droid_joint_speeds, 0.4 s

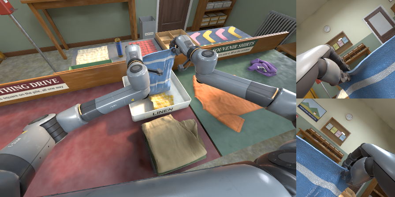R joints 30 73 -43 108 -22 -24 96, 678 -222 343, 71 15 -69, 66 20 73, 0, tips 17 42 121, 24 56 124, 6 55 124, -13 51 121. L joints 49 26 -61 101 -26 -80 83, 645 -22 335, 72 4 -70, -69 -8 -72, 0, tips 15 -39 124, 24 -51 125, 6 -52 126, -13 -48 121. Torso joints 728. Base. Head -8 53. Camera 124 -11 675, 60 -8 -80, -14 -99 0

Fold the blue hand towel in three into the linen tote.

[-0.02, -0.18, -0.02, -0.17, -0.10, 0.06, -0.03, 1.00, 0.000, 0.000, 0.000, 0.000, 0.000, 0.000, 0.000, 0.000, 0.000, 0.000, 0.000, 0.000, -0.02, 0.00, -0.07, -0.14, -0.03, 0.10, 0.12, 1.00, 0.000, 0.000, 0.000, 0.000, 0.000, 0.000, 0.000, 0.000, 0.000, 0.000, 0.000, 0.000, -0.001, 0.000, 0.000, 0.000, 0.00, 0.00]
